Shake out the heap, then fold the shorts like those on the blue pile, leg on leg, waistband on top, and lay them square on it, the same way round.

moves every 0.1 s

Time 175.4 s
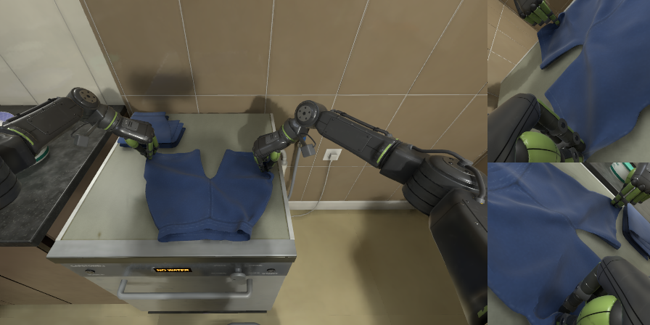C546 R514628363500600505400500503000t514539625i517552626m506545563r490543556l478542551e582575302 L421624374500599515400501492000t516460626i525451625m508451626r490457556l478459551e398564295 E500546

R508498500
R508498500
R508498500
R507498500
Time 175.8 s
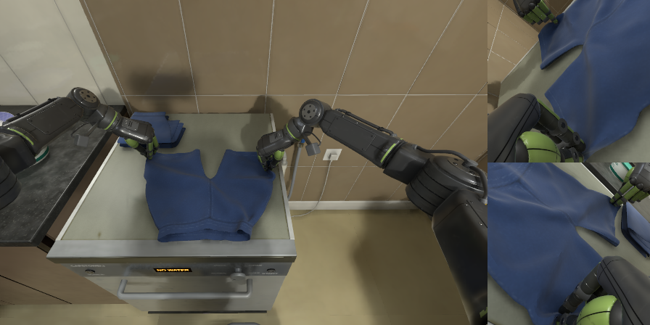C546 R517628364500600505400500503000t514539625i517552626m506545563r490543556l478542551e583575302 L421624374500599515400501492000t516460626i525451625m508451626r490457556l478459551e398564295 E500546

hold
R502499499
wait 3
Rt507541477i509461476
R502498499t505529485i506473485m500499502r500499502l500499501
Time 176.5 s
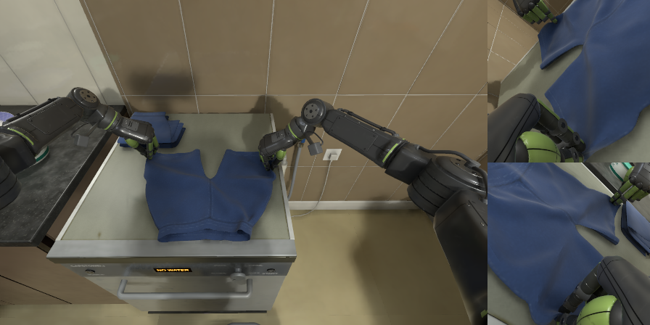C546 R518628364500600505400500503000t514539625i516552626m506545563r490543556l478542551e583575301 L421624374500599515400501492000t516460626i525451625m508451626r490457556l478459551e398564295 E500546

R503498499t502505496i501497497m500499506r500499504l501499503
R503498499t501487499i498519501m500498508r500497507l501497506
R503499498t501484500i498519500m500500506r500498507l501498507
R503499498t501483501i499517500m500500503
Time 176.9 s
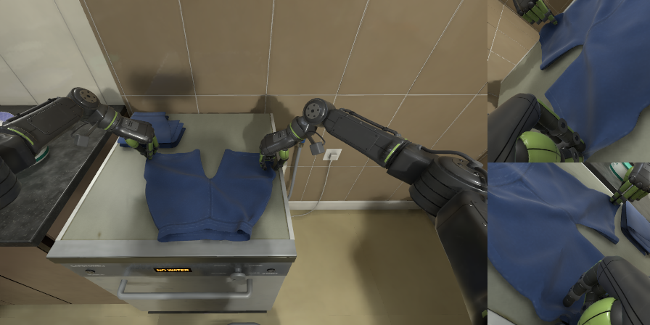C546 R519627364500600505400500503010t515530624i515566626m506543571r490540563l479539557e584575301 L421624374500599515400501492000t516460626i525451625m508451626r490457556l478459551e398564295 E500546

R503498499t500493500i500505499m500500502l500500502
Rt500499500i500500499m500500502r500500502l500500501
R503498499i500498500m500500502r500500501
Rm500500502
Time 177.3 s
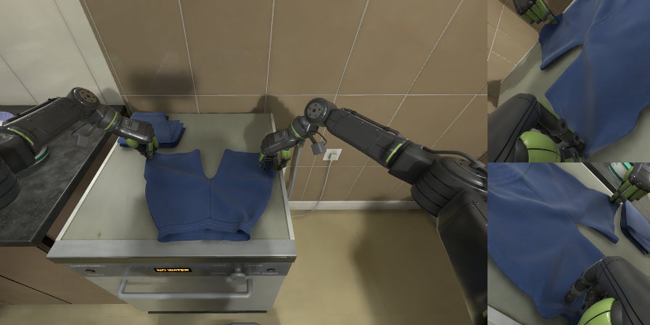C546 R520627364500600505400500503018t515523624i515570625m506543573r490540566l479539560e585575301 L421624374500599515400501492000t516460626i525451625m508451626r490457556l478459551e398564295 E500546

hold
R501499499
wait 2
R501496499
R502494499
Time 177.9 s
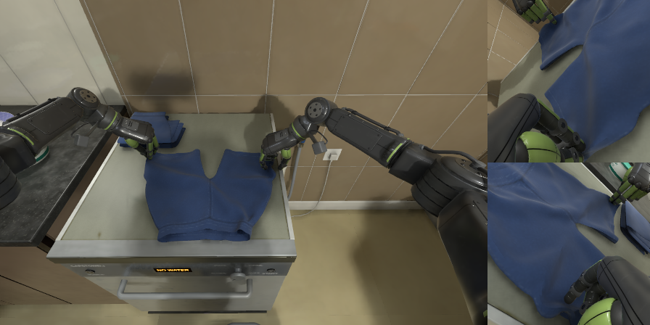C546 R520626364500600505400500503018t515523624i515570625m506543574r490540566l479539560e585575301 L421624374500599515400501492000t516460626i525451625m508451626r490457556l478459551e398564295 E500546

R503491498
R503489498
R503487498
R503485498
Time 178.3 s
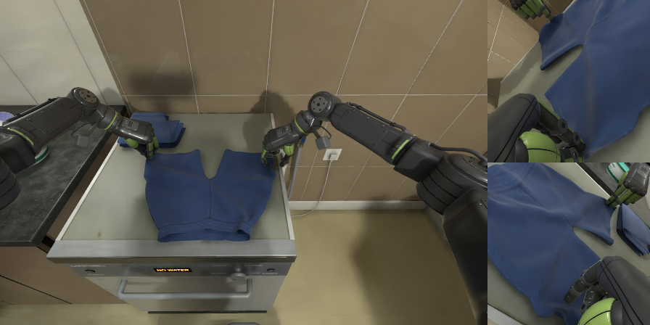C546 R521622364500600505400500503018t515523624i515570625m506543574r490540566l479539560e586573301 L421624374500599515400501492000t516460626i525451625m508451626r490457556l478459551e398564295 E500546

R502482497
R501481496e503488501
R500482495e502488502
R498483493e501492502
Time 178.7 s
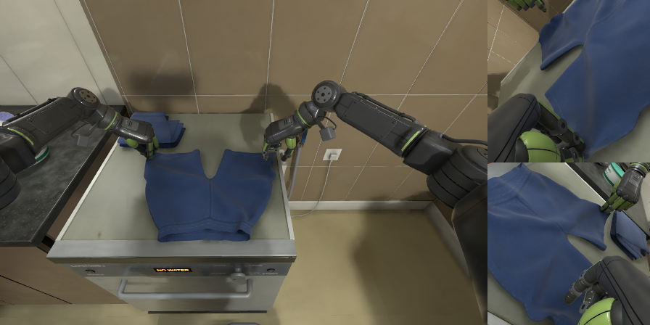C546 R521615362500600505400500503018t515523624i515570625m506543574r490540566l479539560e588569301 L421624374500599515400501492000t516460626i525451625m508451626r490457556l478459551e398564295 E500546

R493484488499499500500
R488483483
R483483479499499500500
R479483475498499500500
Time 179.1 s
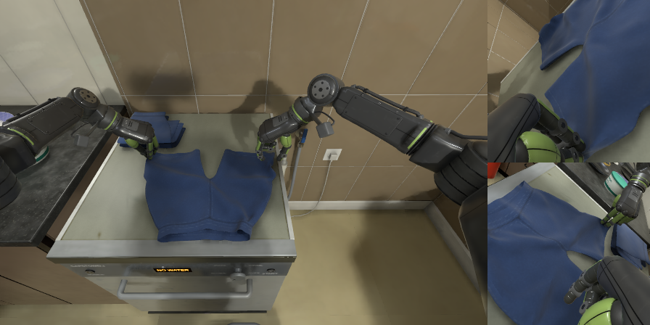C546 R515608355500600504400500501018t515523624i515570625m506543574r490540566l479539560e590566300 L421624374499599515400501492000t516460626i525451625m508451626r490457556l478459551e398564295 E500546

R475484472
R472486471
R470488470499499500500
R470489471498499500500e490492506
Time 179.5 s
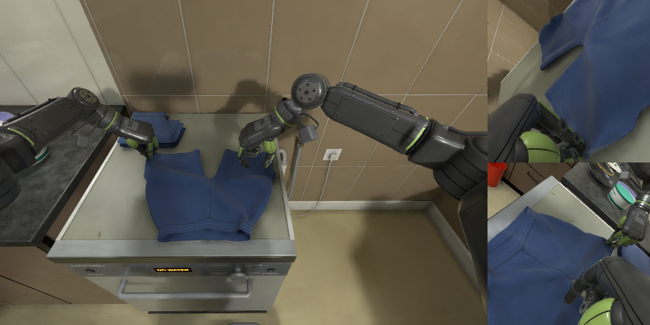C546 R503603343500600502400500500018t515523624i515570625m506543574r490540566l479539560e588564301 L421624375500599515400501492000t516460626i525451625m508451626r490457556l478459551e398564295 E500546

R470490472
R471493474499499501500
R472496477
R474498480499499500500
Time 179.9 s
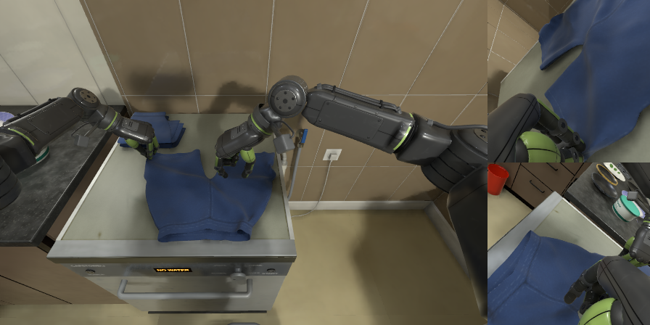C546 R490600332500600501400500499018t515523624i515570625m506543574r490540566l479539560e583562304 L421624375500599515400501492000t516460626i525451625m508451626r490457556l478459551e398564296 E500546

R474500481
R474501482
R473502482
R473503483e480499506
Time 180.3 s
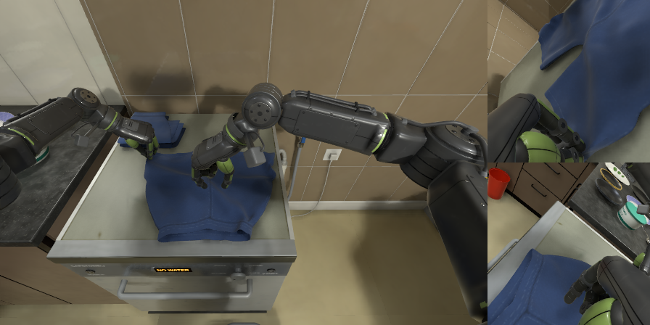C546 R479602325500600500400500498018t515523624i515570625m506543574r490540566l479539560e576562307 L421624375500599515400501492000t516460626i525451625m508451626r490457556l478459551e398564296 E500546

R473505484500499500500e478498506
R472506484 Le503498503
R472507484
R471508485501499501500
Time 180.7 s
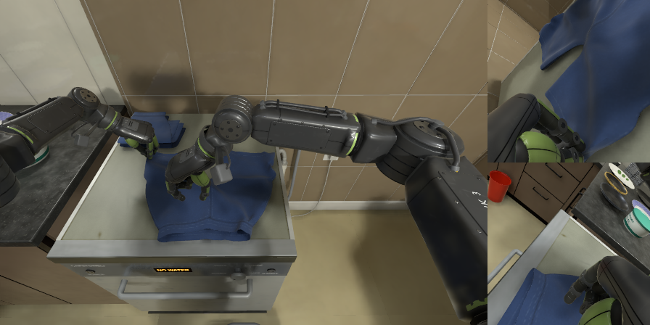C546 R468604319501600500400501498018t515523624i515570625m506543574r490540566l479539560e566561309 L421624375500599515400501492000t516460626i525451625m508451626r490457556l478459551e398563296 E500546

R471511485
R470512486
R473511488
R476510490
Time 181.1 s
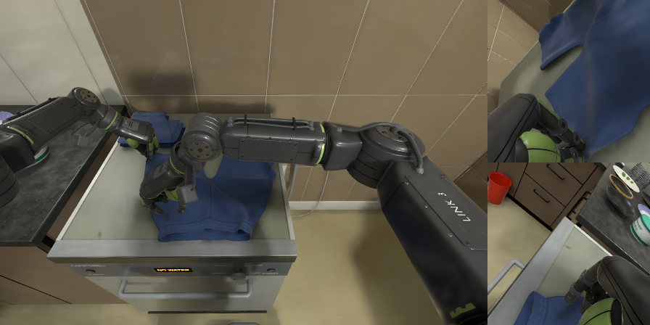C546 R454610314501600500400501497018t515523624i515570625m506543574r490540566l479539560e554564310 L421624375500599515400501492000t516460626i525451625m508451626r490457556l478459551e398563296 E500546

R480509492500499501500
R484508493
R489507494
R492504496
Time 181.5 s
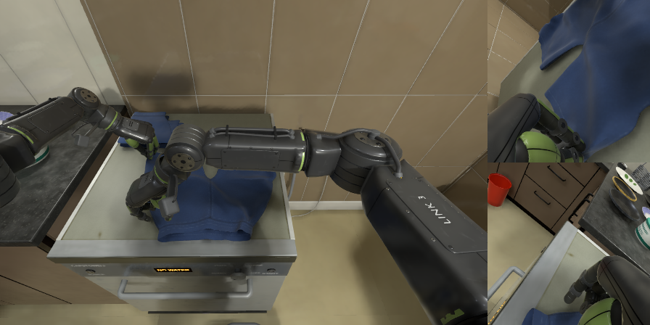C546 R447614311500600500400500496018t515523624i515570625m506543574r490540566l479539560e547567309 L421624375500599515400501492000t516460626i525451625m508451626r490457556l478459551e398563296 E500546

R496502497
hold
R501499499
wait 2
Rt500496501i500505501m500500504
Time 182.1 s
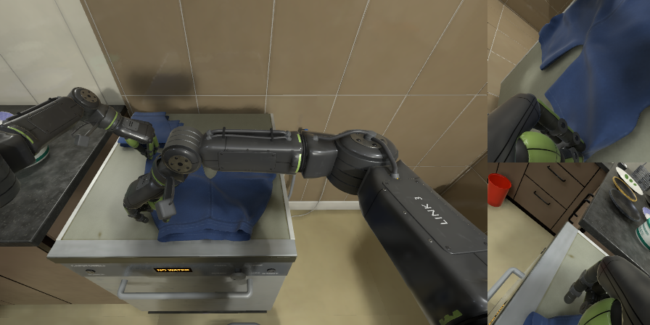C546 R446614311500600500400500496018t515523625i515570625m506543574r490540566l479539560e546567309 L421624375500599515400501492000t516460626i525451625m508451626r490457556l478459551e398563296 E500546

Rt500486502i501516502m499505523
Rt500474500i503526500m498528543
Rt500471498i506525499m498549542
Rt500479497i506516498m499554524
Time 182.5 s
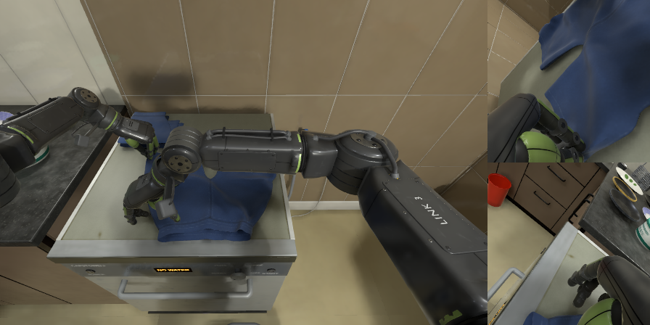C546 R446614311500600500400500496070t515498625i519596626m504569619r490540566l479539560e546567309 L421624375500599515400501492000t516460626i525451625m508451626r490457556l478459551e398563296 E500546

Ri505509498m503533506
Rm502517500
hold
Rt500505501i501495500m500493500
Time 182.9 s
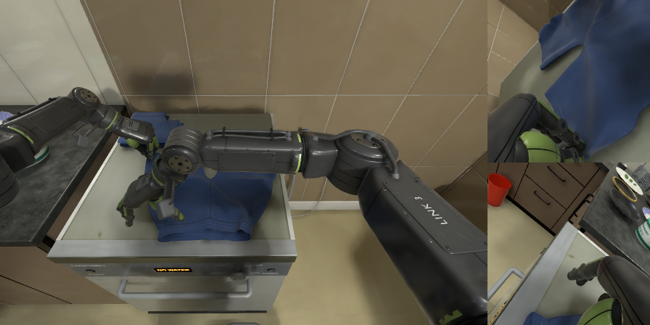C546 R446614311500600500400500496096t515489623i523604625m506605625r490540566l479539560e546567309 L421624375500599515400501492000t516460626i525451625m508451626r490457556l478459551e398563296 E500546

Rt500511501i500488500m500488500
R501500499t500515501m500488500
R501501499t500512500i500494498m500488500
R501502499t500511500i500491499m500488500
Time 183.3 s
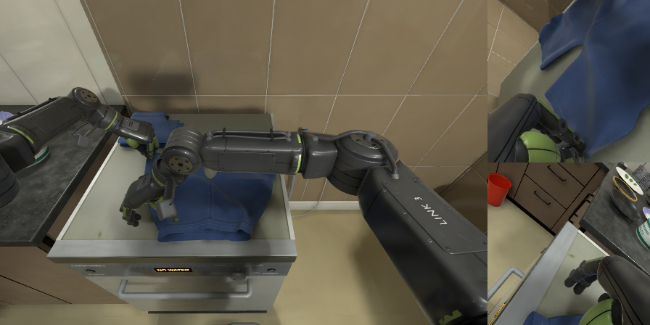C546 R446615311500600500400500496072t515504625i523591625m506590625r490540566l479539560e546567309 L421624375500599515400501492000t516460626i525451625m508451626r490457556l478459551e398563296 E500546

R501502499t500512500i500487500m500488500
R501502499t500512500i500487500m500488500e499499500
R501503499t500510500i500488500m500489500
R501503499t500508500i500495500m500495500
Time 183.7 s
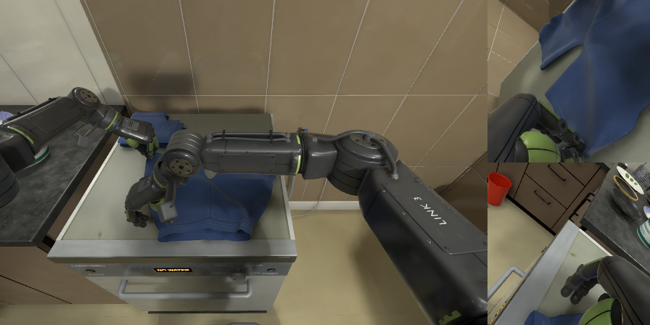C546 R446616311500600500400500496040t515519625i523574625m506573625r490540566l479539560e546567309 L421624375500599515400501492000t516460626i525451625m508451626r490457556l478459551e398563296 E500546

R501504498t500502500i500496500m500496500
R501504498t500503500
R501504499t500505499i500497500m500496499l500500499
R501504499t500501500i501500500m501500500l500501500
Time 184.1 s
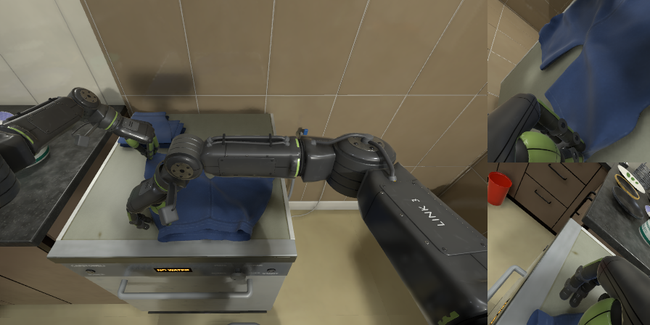C546 R446619311500600500400500496032t515523624i523571625m506570625r490540566l479539559e546569309 L421624375500599515400501492000t516460626i525451625m508451626r490457556l478459551e398563296 E500546

R501504499t500501500i501500500
R501504498t500499500
R501504499
R501503499l500499500
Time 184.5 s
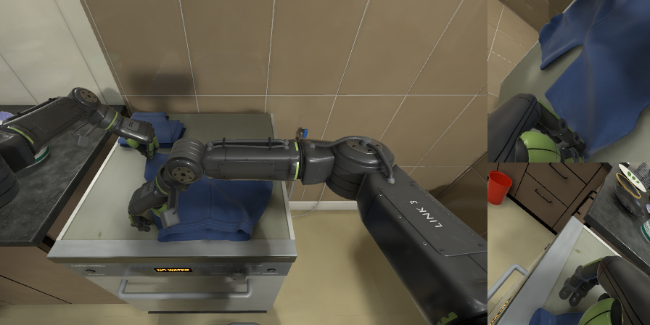C546 R446621311500600500400500496033t515523624i524571625m507571625r490540566l479540560e546570309 L421624375500599515400501492000t516460626i525451625m508451626r490457556l478459551e398563296 E500546

R501503499i499500500
R501503498
R501502498
R501501499
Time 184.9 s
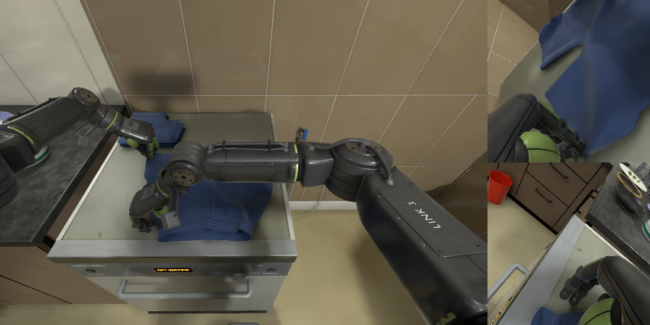C546 R446622311500600500400500496033t515523624i523571625m507571625r490540566l478539560e546571309 L421624375500599515400501492000t516460626i525451625m508451626r490457556l478459551e398563296 E500546

R501501499
hold
hold
hold
R501501499
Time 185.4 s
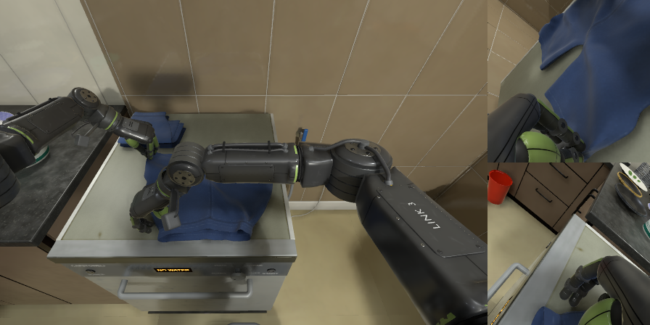C546 R446623311500600500400500496033t515523624i523571625m507571625r490540566l478539560e546571308 L421624375500599515400501492000t516460626i525451625m508451626r490457556l478459551e398563296 E500546

R501503499
R501505499
R501506499
R501508498
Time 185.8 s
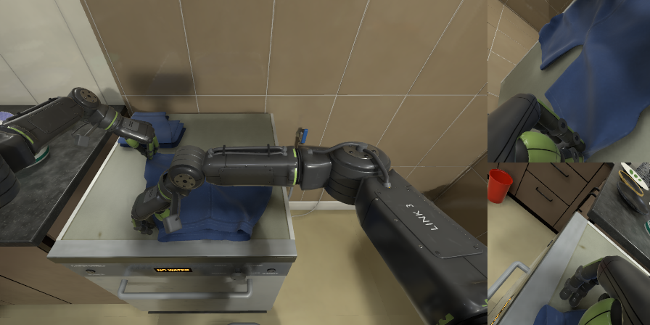C546 R446626311500600500400500496033t515523624i523571625m507571625r490540566l478539560e546573308 L421624375500599515400501492000t516460626i525451625m508451626r490457556l478459551e398563296 E500546

R501508498
R501508499
R501507500
R501506499
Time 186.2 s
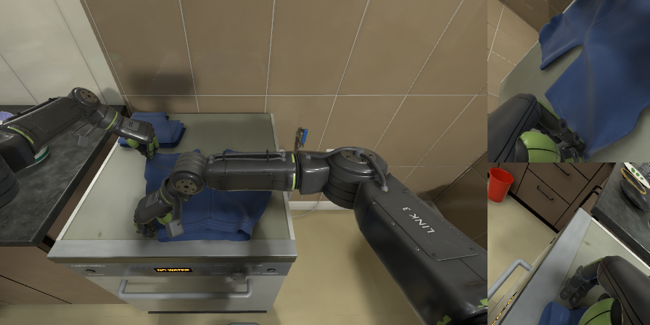C546 R446629311500600500400500496033t515523624i523571625m507571625r490540566l478539560e546575308 L421624375500599515400501492000t516460626i525451625m508451626r490457556l478459551e398563296 E500546

R501504499
hold
hold
R503501499t500504500i500496500m500495500
R505501498
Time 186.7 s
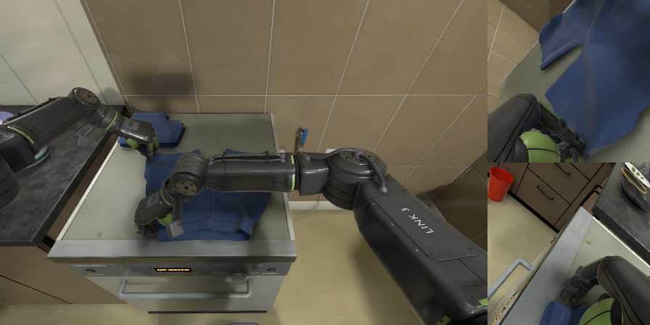C546 R446630311500600500400500496032t515523624i523570625m507570625r490540566l478539560e545575308 L421624375500599515400501492000t516460626i525451625m508451626r490457556l478459551e398563296 E500546

R506501498t500504500i500496500m499495500
R506501499t500503500i500496500m500495500
R505501499t501503500i500496500m500495500
R505501498i500496500m500495500
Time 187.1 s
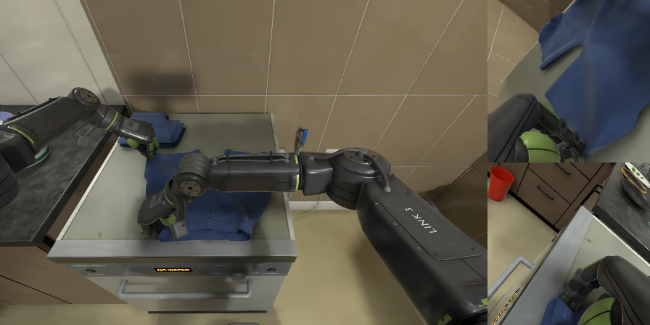C546 R448630311500600500400500496020t515529624i523565625m507563625r490540566l478539560e547575308 L421624375500599515400501492000t516460626i525451625m508451626r490457556l478459551e398563296 E500546

R505501498t500502501i500496500m500495500
R505501498t500502501i500495500m500495500
Rt500502501i500495500m500494500
R503501499t501503500i500495500m500494499
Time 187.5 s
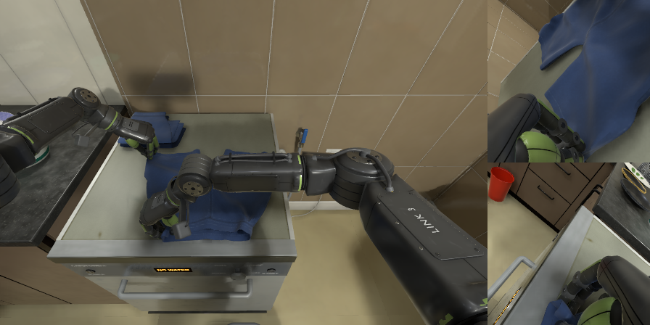C546 R449630311500600500400500496010t514533624i523559625m507557626r490540566l478539560e548575308 L421624375500599515400501492000t516460626i525451625m508451626r490457556l478459551e398563296 E500546

R503501499500500499500t501504500i500495500m500494499
Rt501504500i500495500m500494499
Rt500504500i500495500m500494500
Rt500505500i500494500m500494500
